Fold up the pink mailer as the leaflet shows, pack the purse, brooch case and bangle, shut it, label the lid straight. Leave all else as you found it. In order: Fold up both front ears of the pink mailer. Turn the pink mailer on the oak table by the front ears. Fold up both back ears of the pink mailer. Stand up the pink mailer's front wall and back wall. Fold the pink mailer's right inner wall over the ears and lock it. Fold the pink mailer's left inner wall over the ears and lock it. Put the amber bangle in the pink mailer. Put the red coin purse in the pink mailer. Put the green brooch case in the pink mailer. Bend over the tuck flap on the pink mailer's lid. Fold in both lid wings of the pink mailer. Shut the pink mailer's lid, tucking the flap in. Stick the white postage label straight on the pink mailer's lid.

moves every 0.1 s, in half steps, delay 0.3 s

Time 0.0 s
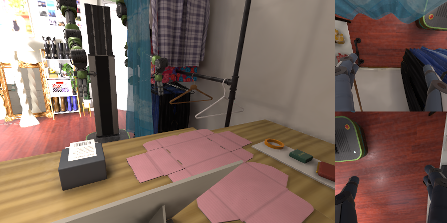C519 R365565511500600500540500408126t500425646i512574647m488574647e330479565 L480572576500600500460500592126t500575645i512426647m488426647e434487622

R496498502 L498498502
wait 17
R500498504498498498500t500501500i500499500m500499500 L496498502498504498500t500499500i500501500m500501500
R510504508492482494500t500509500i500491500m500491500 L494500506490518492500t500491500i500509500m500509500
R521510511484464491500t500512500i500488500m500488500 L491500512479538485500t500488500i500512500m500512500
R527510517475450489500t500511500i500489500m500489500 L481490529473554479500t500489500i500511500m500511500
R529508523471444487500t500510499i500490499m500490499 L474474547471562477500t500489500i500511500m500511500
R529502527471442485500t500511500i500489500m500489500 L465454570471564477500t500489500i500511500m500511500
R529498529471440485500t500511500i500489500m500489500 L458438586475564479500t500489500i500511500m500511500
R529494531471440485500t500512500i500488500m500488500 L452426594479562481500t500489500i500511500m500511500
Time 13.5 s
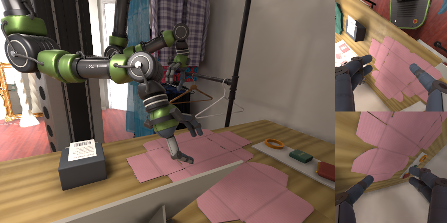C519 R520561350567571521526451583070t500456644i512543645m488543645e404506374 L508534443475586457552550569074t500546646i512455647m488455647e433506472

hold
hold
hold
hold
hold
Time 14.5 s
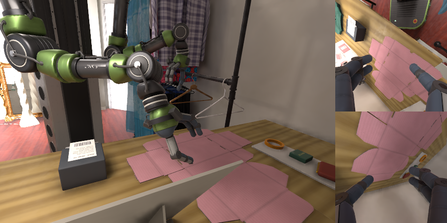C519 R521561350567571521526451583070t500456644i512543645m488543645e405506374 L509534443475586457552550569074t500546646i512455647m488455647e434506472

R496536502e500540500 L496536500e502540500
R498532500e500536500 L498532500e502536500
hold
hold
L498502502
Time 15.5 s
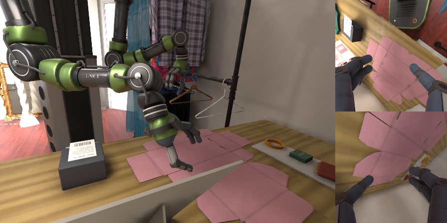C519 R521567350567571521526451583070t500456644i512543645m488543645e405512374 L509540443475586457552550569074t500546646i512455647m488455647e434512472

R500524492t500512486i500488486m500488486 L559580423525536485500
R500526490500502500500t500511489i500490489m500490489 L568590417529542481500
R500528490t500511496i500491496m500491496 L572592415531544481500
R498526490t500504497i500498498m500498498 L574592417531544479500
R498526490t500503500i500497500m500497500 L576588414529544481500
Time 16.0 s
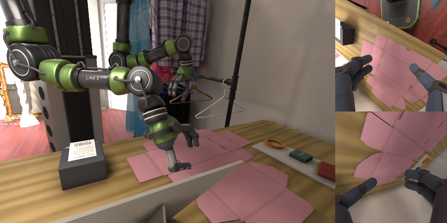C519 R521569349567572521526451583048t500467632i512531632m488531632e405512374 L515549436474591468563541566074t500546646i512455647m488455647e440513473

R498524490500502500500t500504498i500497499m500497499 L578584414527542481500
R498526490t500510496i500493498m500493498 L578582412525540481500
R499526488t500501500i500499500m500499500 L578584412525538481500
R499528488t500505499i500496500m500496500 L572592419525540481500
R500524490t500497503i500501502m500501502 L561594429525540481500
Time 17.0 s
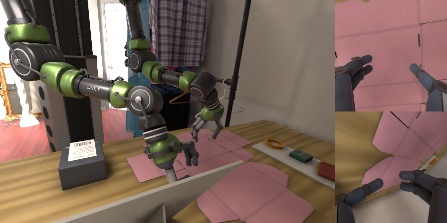C519 R521580345567572520528451583028t500477629i512522630m488522630e408511373 L544584407491598515595504530074t500546646i512455647m488455647e469511452

L500500500500500498500
hold
hold
L498510500
L500522500
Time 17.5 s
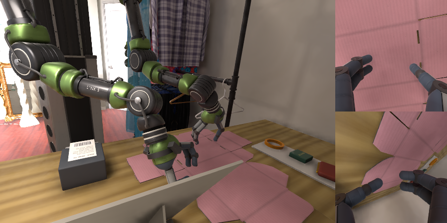C519 R521580345567572520528451583029t500476630i512523630m488523630e408511373 L544585406493598516596503528074t500546646i512455647m488455647e470510451

L500530500
L502534498
L500530500
L500524500
L500518500
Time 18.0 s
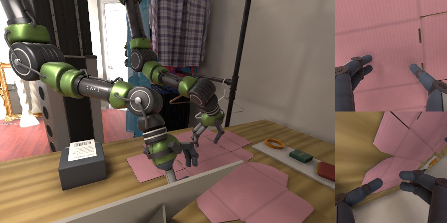C519 R521580345567572520528451583029t500476630i512523630m488523630e408511373 L545588406493598516596502528074t500546646i512455647m488455647e471510450

L498514500
L494512500500498500500
L492512498500496500500
L488512497500492500500
L486510497500488500500
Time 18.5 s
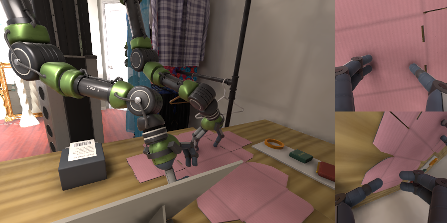C519 R521580345567572520528451583029t500476630i512523630m488523630e408511373 L545592406493598516596502528074t500546646i512455647m488454646e473509448

L482510497500484500500t500499500
L478510499500480502500
L474510499500476502500t500497500
L474510501500474502500t500496500
L472510501502472500500
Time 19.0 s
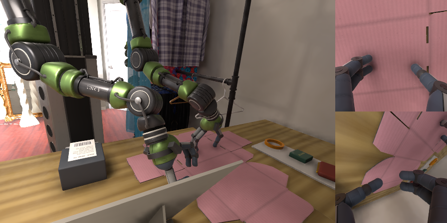C519 R521580345567572520528451583029t500476630i512523630m488523630e408511373 L544592405493599515594502534077t500549645i512455647m488455646e473509448

L472510501502472502500t500495500m500494501
L472510501502474502500m500492502
L474510501502474502500t500496500m500489502
L476510501502476502500m500488502
L478510503502480500500m500486502
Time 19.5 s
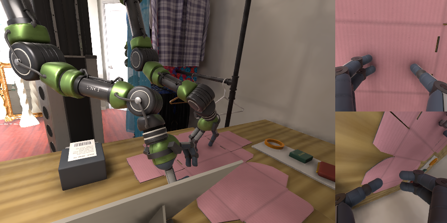C519 R521580345567572520528451583029t500476630i512523630m488523630e408511373 L540592404490599513587502549072t500547645i512455647m488461646e473509447

L482510503502486500500m500484501
Lt500499501m500483501
Lt500500501m500483501
Lt500501501m500483500
L490512502t500501500
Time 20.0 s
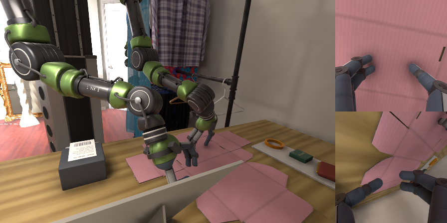C519 R521580345567572520528451583029t500476630i512523630m488523630e408511373 L537592404488599512580503560070t500544645i512455647m488460646e473508446

Lt500502500
hold
L490512502502498502500t500498500i500502500m500497500
L488510501502496502500t500494500i500505500m500504500
L484510499500492502500t500493500m500505501
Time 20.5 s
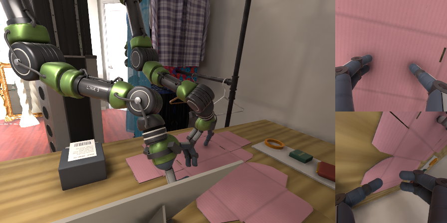C519 R521580345567572520528451583029t500476630i512523630m488523630e408511373 L537592404488599512579502561077t500546646i512455647m488448647e473508446

L482510497500488502500
L482510497500484502500t500496500i500501500m500503501
L480510495502480502500t500499500i500499500m500501500
R500500500 L480512495502476502500i500498500m500499500
L480510493502474500500t500501500i500497500
L478510495502474502500
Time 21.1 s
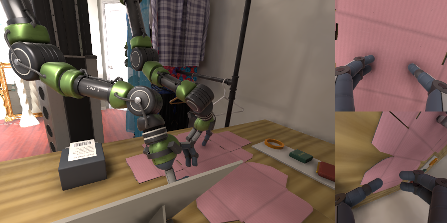C519 R521580345567572520528451583029t500476630i512523630m488523630e408511373 L535592403487599511576502565070t500543645i512459647m488453647e473508445

L478510495500472502500
L478510493500472502500t500500501m500494501
L478510495500474502500i500499500
L480510495502476502500
L482510497500480502500t500498500i500499500
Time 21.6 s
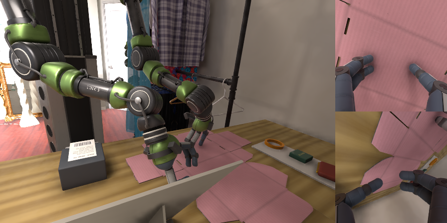C519 R521580345567572520528451583029t500476630i512523630m488523630e408511373 L533592402486599509565502576071t500546645i512457647m488458646e474507443

L484510499500486502500
hold
hold
hold
hold
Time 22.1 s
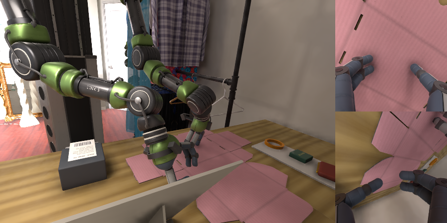C519 R521580345567572520528451583029t500476630i512523630m488523630e408511373 L530592400485599507553502585073t500548645i512456647m488459646e475507442

L490510500502496502500
L488510499502494502500
L486510495500490502500
L484510493500488502500
L482510491500484502500
L481510489502482502500
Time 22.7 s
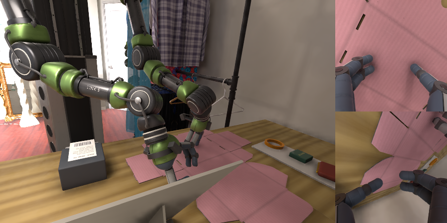C519 R521580345567572520528451583029t500476630i512523630m488523630e408511373 L530592400485599507551502586073t500548645i512456647m488459646e475507442

L481510487502478502500
L481510487500476502500
L481510487500474502500
L481510487500474502500
L483510489500474502500
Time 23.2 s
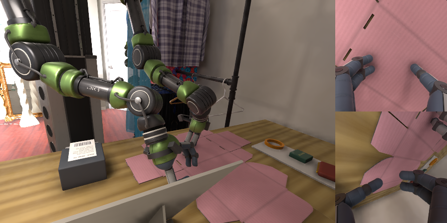C519 R521580345567572520528451583029t500476630i512523630m488523630e408511373 L528592398484599505542502591073t500548645i512456647m488460646e476506440

L483510489500474502500
L486510491500476502500
L488510493500480502500
L490510494500486502500
hold
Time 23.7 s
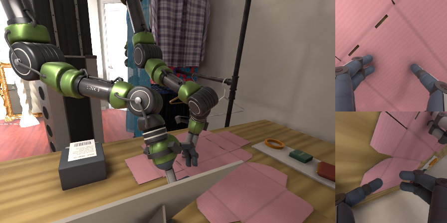C519 R521580345567572520528451583029t500476630i512523630m488523630e408511372 L526592396484599502526502597073t500548645i512456647m488460646e478505438

hold
hold
hold
R477502525504504506500 L494490500
R456504552511508512500 L494472500
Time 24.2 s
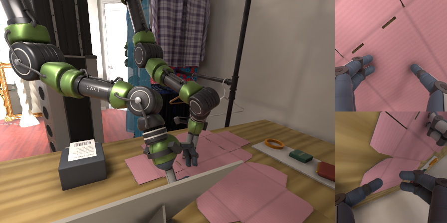C519 R521580345567572520528451583029t500476630i512523630m488523630e408511372 L525592394484599501517502598073t500548645i512456647m488460646e479504437

R437506575519512517500 L494452500
R430508585523514521500 L498440508498502502500t500496497i500504495m500505496
R428512591525516525500 L516452541490514504500t500488485i500512484m500511489
R430514591527516527500 L538470580478526509500t500488485i500512485m500513487
R434512593527516527500 L559486609468538511500t500489488i500510489m500512488
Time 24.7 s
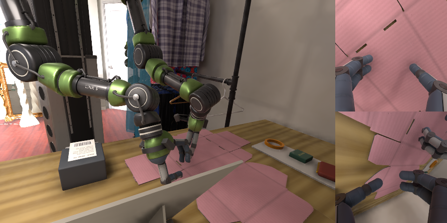C519 R515581352563574521535448578029t500476630i512523630m488523630e404512374 L525588394483599501517502599075t500546645i512456647m488452647e477505438

R436510593527516525500 L574492623462546512500t500489495i500510496m500511493
R438506595523516523500 L582492624462548510500t500494499i500504499m500505498
R436502595523516521500 L584492622462548508500t500495498i500504499m500503498
R434498593521514519500 L582492622464546506500t500497500i500503500m500504499
R434496593519514517500 L582494622464546506500t500496498i500503499m500504498
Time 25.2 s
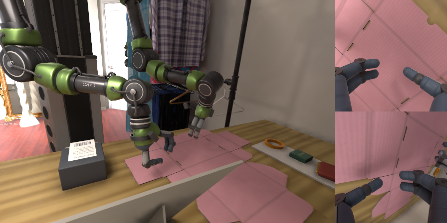C519 R502583370553580528552443564029t500476630i512523630m488523630e397513377 L533583410475596488535521591039t500528630i512473631m488472631e473510451

R434496593517514515500 L580496625464544504500t500492497i500506498m500506498
R434500591517514515500 L576504625464544504500t500499500i500501500m500501500
R436514587519516515500 L568520621462546502500t500497500i500503500m500503500
R441526577519516515500 L557536608462548500500t500504502i500498501m500500501
R458526554515514511500 L539534576472536499500m500500501
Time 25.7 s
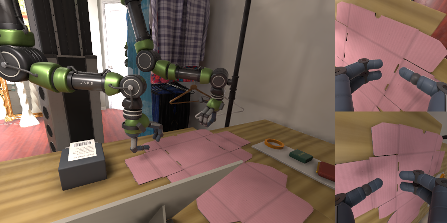C519 R489583389546582533565443551029t500476630i512523630m488523630e390514379 L549582434464589473559544568026t500521627i512478629m488477629e476510460

L520522543484522499500t500503501
L507508518
hold
R496500500
L498498500500500498500
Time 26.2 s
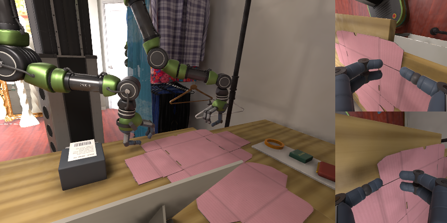C519 R480587401543583536574445539029t500476630i512523630m488523630e385514378 L558587450455583465572556542030t500524629i512477630m488477631e487507466

hold
hold
R500514500 L496512498
R500528500 L494528496
R500540498 L492540494
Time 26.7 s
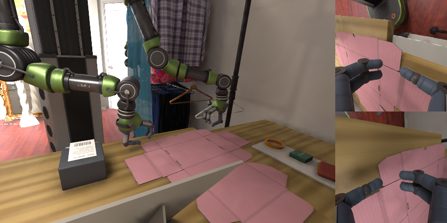C519 R480587401543583537574445539029t500476630i512523630m488523630e385514378 L558587451456583465572556541030t500524629i512477630m488477631e487507467

R500542498 L492542494
R500532498 L494530496
hold
L496506498
Rt500498501
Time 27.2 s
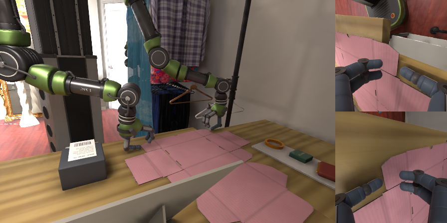C519 R480593401543583537574445539029t500476630i512523630m488523630e386514378 L558593450456583465572556541030t500524629i512477630m488477631e489506466

Lt500502502
Rt500497501
Rt500496502 Lt500503502
hold
Rt500496502 L494502498t500504502
R504502502t500495502 L490502496t500504503
R508502506t500495503 L486502493t500505503
R512504507 L480502491
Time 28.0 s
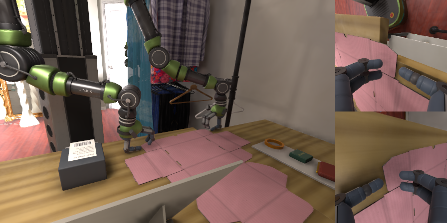C519 R480594401542583536574445539028t500478628i512523630m488523630e387514379 L558594450456583466573555541028t500522628i512477630m488477631e489506466

R514504509 L477504489
R515504511t500496503 L477504489
R515504511t500495503 L477504489
R512504509 Lt500504502
Rt500495503
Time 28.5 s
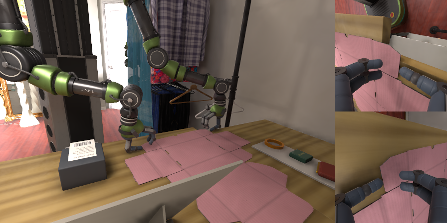C519 R482594401542583536574445539029t500477629i512523630m488523630e389514379 L556594449457583466573555541029t500524629i512477630m488477631e487507466

L488506497
R504504506 L488506497t500502502
R504500506502498498500 L488500497
R504494506t500498503 L488494497
R504488506t500498503 L488488497t500500502
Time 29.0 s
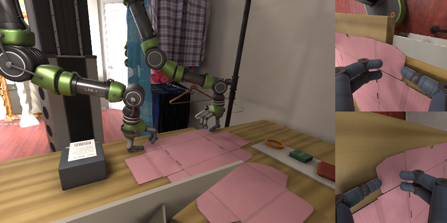C519 R483594402542583536574446539031t500475629i512523630m488523630e391514379 L555594448457584466573554541032t500526629i512477630m488477631e485507466

R504484506t500500503 L488484497
R504480506 L488482497t500497500
R506476506t500504500 L486478497t500495499
R508472508t500506498 L484474495t500493498
R510468508t500508497 L482470493t500492498
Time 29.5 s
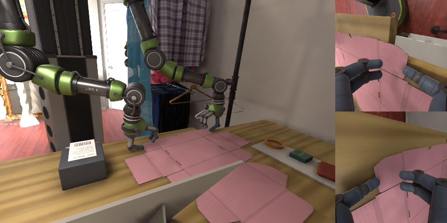C519 R484592403541583537574446540035t500470633i512523630m488523630e391514379 L554592447457583466573555541036t500530632i512477630m488477631e484508466

R517464511t500509496 L477468489t500491497
R521462513t500510496 L473468487t500490497
R529458519502500494500t500511496 L465466482498500506500t500490496
R539456524504500492500t500511496 L457464478496500508500t500490497
R547458528507502488500t500511497 L449466472493500512500
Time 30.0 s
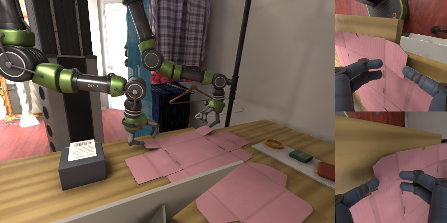C519 R484587403541584536574446540035t500470632i512523630m488523630e391514379 L553586447457584466573554541034t500528631i512477630m488477631e481509466

R555466532509502486500 L445472470491502516500
R558476533511502483500t500503502 L443480469489502519500t500501502
R556486534511502481500t500498504 L443488469489502521500t500504504
R554498534511502481500t500495505 L441500469489502519500t500507504
R551512532509502484500t500492505 L440512467491500516500t500508505
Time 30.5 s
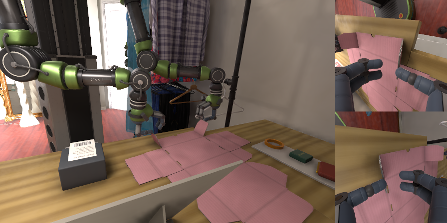C519 R492579408546580538572441537021t500484625i512523630m488523630e394514380 L546578442453581464571559539021t500516626i512477630m488477631e476511466

R547524532509500488500t500490505 L441524469493500514500t500510505
R545534530508500490500t500488505 L443536471493500512500t500512506
R545536528506500490500t500491503 L451540472492500510500t500509504
R539542526506502492500 L457544476494500508500t500506502
R531550523506502492500 L461548480494500508500
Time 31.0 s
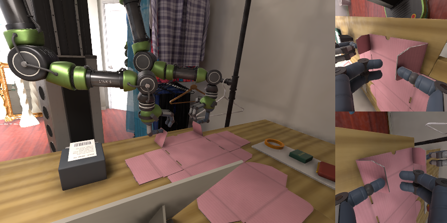C519 R502580414554573543566432532027t500479630i512523630m488523630e399513381 L535579436445573459564568535028t500522630i512477630m488477631e471512465

R525550517506502492500t500498500 L467550483496502508500t500502500
R514538509t500500499 L477538487t500500499
R508522504502500496500t500501499 L488522493498500502500t500498499
R502510502t500501499 Lt500499499
R498504500500500500500 L494504498
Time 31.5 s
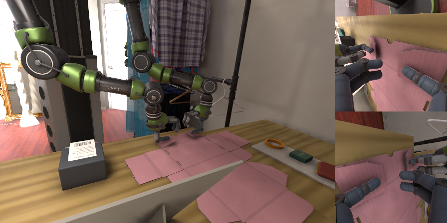C519 R510588419558568545562427529033t500472631i512523630m488523630e407512383 L528588431440568457560573532034t500529632i512477630m488477631e469512465

R492484496494498508500 L502486504506500492500t500501501
R484464491489498519500t500498502 L512466509511498481500
R471452483483496527500 L527452517517498473500
R461452478481496529500 L533450521517498471500
R465466482 L525464517513498477500
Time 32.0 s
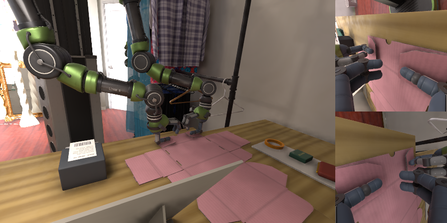C519 R510589419557569545563429530030t500475629i512523630m488523630e408511383 L528589431441569458561572533031t500525629i512477630m488477631e470512465

R477480489493498512500 L515480511t500499500
R490492494496500506500t500501500
hold
Rt500501499 L500498500
Rt500501499
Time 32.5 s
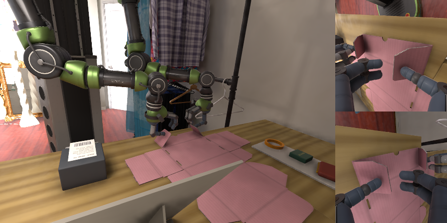C519 R504582416546580539572441538031t500474630i512523630m488523630e408511383 L533582434453580464570559539031t500525630i512477630m488477631e464513466

hold
Rt500501500i500499500m500499500 Lt500498499m500501500
R490502494494500504500t500505500i500495500m500495500 L506502504506500494500t500494499i500504500m500505500
R475508489484500511500 L519508513515500483500
R463512482475498517500t500505500i500495500m500495500 L531512521525498473500t500495500i500505500m500505500
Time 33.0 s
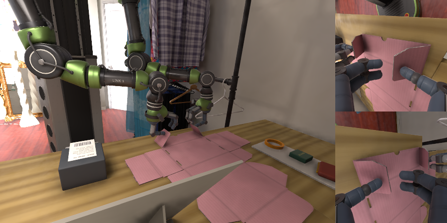C519 R504582416545581538572442538030t500476629i512523630m488523630e409511383 L533582435453581464571559539030t500525630i512477630m488477631e464513466

R455514478469498521500t500505500i500495500m500495500 L535514526531498467500t500495500i500505500m500505500
R453514476465498524500t500505500i500495500m500495500 L539514526530498465500t500496500i500504500m500505500
R453516476465498524500t500505500i500495500m500495500 L541514526532498465500t500495500i500505500m500505500
R461512482471498519500t500505500i500495500m500495500 L533512521525500471500t500495500i500505500m500505500
R473508487t500505500i500495500m500495500 L521508513517500479500t500495500m500505500
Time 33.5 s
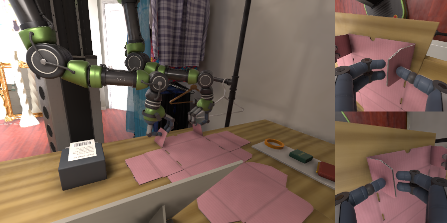C519 R499584413537589527577454545017t500482629i512516630m488516630e409511384 L539585438465590474577543547017t500517629i512483630m488484631e462513466

Rt500505500i500495500m500495500 Lt500495500i500505500m500505500
Rt500505500i500495500m500495500 Lt500495500i500505500m500505500
Rt500505500i500495500m500495500 Lt500495500m500505500
Rt500501499i500499499m500499499 Lt500501500i500505500m500500499
Rt500503497i500498498m500498498 L498498500t500499499i500501500m500501499
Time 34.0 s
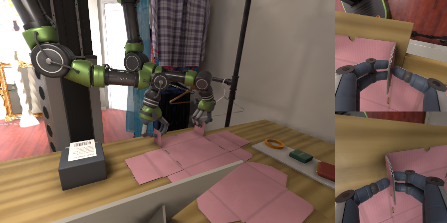C519 R493587409528595514580469552002t500490629i512509631m488509631e411511386 L544587442479597487582525552003t500510629i512489630m488491631e460513466

Rt500505496i500497497m500497497 Lt500497498i500501499m500503498
Rt500506496i500496497 Lt500493496i500502498m500505498
Ri500496498m500496498 Lt500493496i500503498
Li500504498
Lm500505498
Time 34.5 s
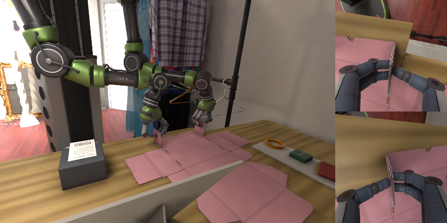C519 R493587409528595514580470552000t500491629i512508630m488508630e411511386 L544587442480597487582524552000t500509629i512492631m488492631e460513466

hold
Lm500505497
R498498498t500506496i500495497m500495497 L494498500500498500500t500493496i500505498m500506497
R494498490500494500500t500509494i500493496m500493496 L482498499500494500500t500491494i500507496m500508495
R491498478500488500500 L468496497500486500500
R488498466500480500500m500493496 L452496494500480500500t500490494i500507496m500509496
R486498459500474500500 L438496491500474500500
R486498455500470500500 L431498487500472500500
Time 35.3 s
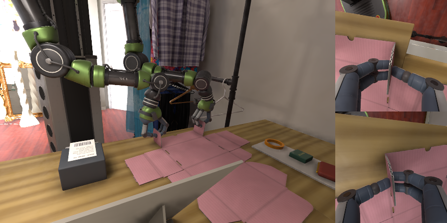C519 R493587409527595514579470553000t500492628i512507630m488507630e411511386 L543587442480597487581524553000t500507629i512492630m488492630e459513466

R486498453500468500500i500493496 L427498485500468500500
R488500454500468500500 L427500481500468500500
R490500456500470500500 L431500481500470500500
R492500460500474498500 L437500481500474502500
R493500468500478498500 L449500484500478502500
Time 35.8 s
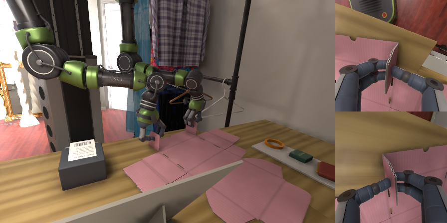C519 R491586401524595519569470566000t500492628i512507630m488507630e407512383 L532587439483597483571524567000t500507629i512492630m488492631e451514469

R495500478 L465500488t500491494m500510493
L480500493
L490500496498496500500
hold
hold
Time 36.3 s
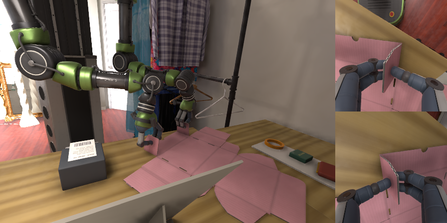C519 R489587394521595522558470576000t500492628i512508630m488508630e404512381 L522587436486597482559523577000t500507629i512492631m488492632e444513472

Lt500491495i500508495
Rt500506497i500494496m500494496 Lt500494497i500506496m500507496
Rt500502499i500498499m500498499 Lt500498499i500502499m500502499
Rt500499500i500501500m500501500 Lt500501500i500499500m500499500
R500498504500500500500t500498500i500502500m500502500 Lt500502500i500498500m500498500
Rt500496500i500504500m500503500 Lt500504500i500496500m500497500
Rt500495500i500505499m500505499 Lt500505500i500495499m500495499
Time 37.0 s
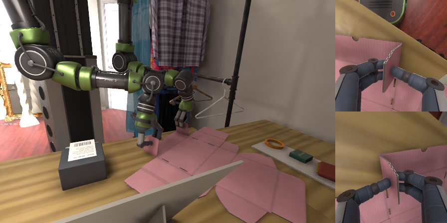C519 R489587393521595522557470577000t500492628i512508630m488508631e404512381 L521587436486597481558524578000t500508629i512492631m488492632e443513473

Rt500486501i500513500m500513500 Lt500514501i500488500m500487499
R498500500m500512500 Li500489500m500488499
Rt500492501 Li500492500
hold
hold
